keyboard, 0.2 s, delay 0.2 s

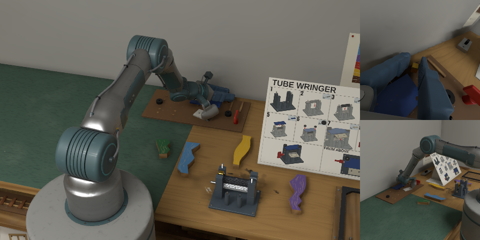R 162 1201 1676, 82 44 38, 42 0 -91, 24. Base. Camera 1238, -2 62 79, 100 3 0

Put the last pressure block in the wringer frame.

> x17
